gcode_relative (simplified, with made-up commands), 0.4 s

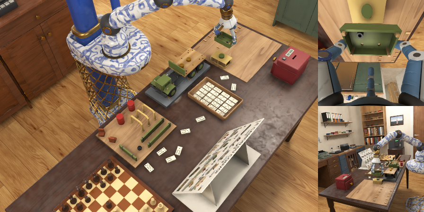R 488 460 166, 2 27 -96, -86 50 12, 105, tips 0 -67 146, 56 33 146, -43 25 147. Base. Camera 1156 -804 1398, -42 42 -80, 76 65 -6

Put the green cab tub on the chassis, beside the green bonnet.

G91 G1 X-30.4 Y-105.5 Z11.4 A-0.1 B0.0 C0.3 S88.7
M100 (thumb) 0.0 2.9 -0.2
M100 (index) -2.7 -2.5 0.6
M100 (middle) 2.4 -1.4 0.0
